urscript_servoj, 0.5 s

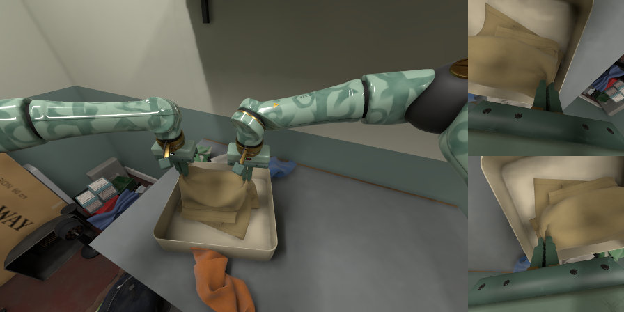R joints 117 14 -115 93 -100 82 -123, 493 -40 186, 9 -1 -100, 12 99 0, 3. L joints 110 36 -106 99 122 -91 83, 513 165 187, 9 -2 -100, 10 99 -1, 4. Torso joints 330. Base. Head 0 40. Camera 155 0 556, 77 0 -64, 0 -100 0
servoj([2.0366, 0.2404, -1.9990, 1.6233, -1.7482, 1.4313, -2.1477]) # right
rq_move(249) # right
servoj([1.9167, 0.6291, -1.8534, 1.7277, 2.1272, -1.5918, 1.4423]) # left
rq_move(247) # left
set_torso([0.330])
set_base([0.000, 0.000, 0.0000])
set_head([0.0010, 0.6983])

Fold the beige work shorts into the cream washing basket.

servoj([2.1519, 0.2549, -1.9467, 1.6589, -1.6775, 1.5376, -2.1903]) # right
rq_move(252) # right
servoj([2.0566, 0.6431, -1.8419, 1.7606, 2.3066, -1.7092, 1.4884]) # left
rq_move(254) # left
